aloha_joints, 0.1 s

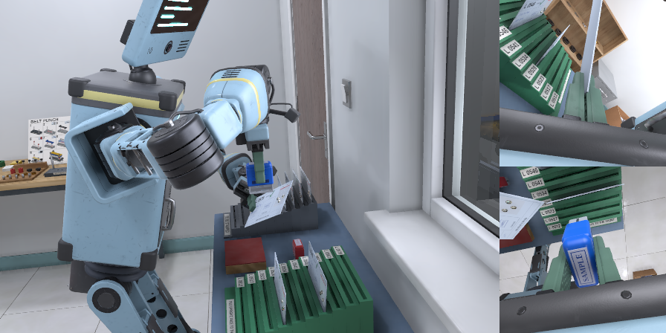R joints 121 64 -83 132 111 -101 -110, 321 -265 369, 1 2 -100, 0 -100 -2, 26. L joints 47 45 -67 119 -59 26 -38, 313 -11 194, -3 -99 -13, -79 -6 61, 0. Torso joints 489. Base. Camera 260 -1280 681, 4 96 -27, 99 -6 -8
[0.820, 0.786, -1.176, 2.082, -1.036, 0.457, -0.656, 0.00, 2.118, 1.121, -1.448, 2.296, 1.933, -1.755, -1.921, 0.24, 0.489, 0.000, 0.000, 0.000]

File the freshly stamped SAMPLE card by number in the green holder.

[1.017, 0.705, -1.253, 1.999, -1.144, 0.519, -0.556, 0.00, 2.120, 1.133, -1.443, 2.289, 1.934, -1.764, -1.930, 0.00, 0.489, 0.000, 0.000, 0.000]
